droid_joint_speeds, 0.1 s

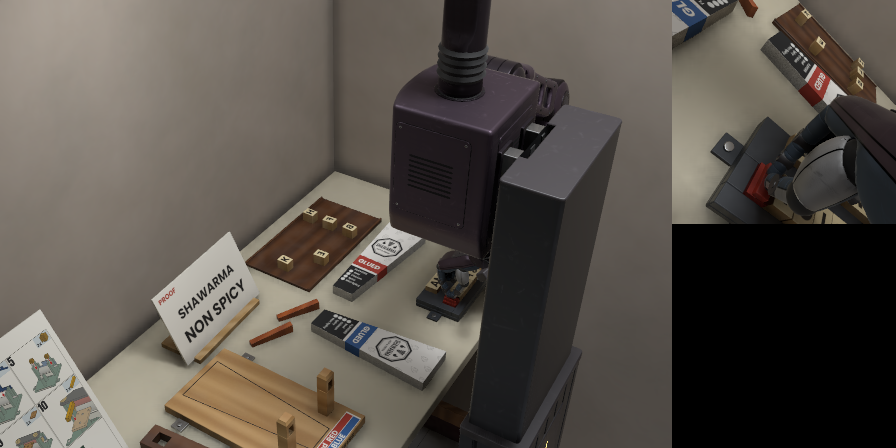R joints 0 67 -97 118 -50 -65 122, 129 -238 44, 0 1 -100, 100 -1 0, 0, tips 12 33 102, 14 41 103, 6 37 54, -8 35 48, -18 34 43. Torso joints 841. Base. Camera -364 965 1151, 43 -68 -59, -85 -53 -1

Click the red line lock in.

[-0.02, 0.06, 0.00, 0.14, 0.00, -0.06, -0.07, 0.76, 0.000, -0.169, 0.011, -0.010, 0.161, 0.011, 0.000, 0.000, 0.039, 0.000, -0.010, 0.029, -0.001, 0.012, 0.019, 0.002, 0.000, 0.000, 0.00]
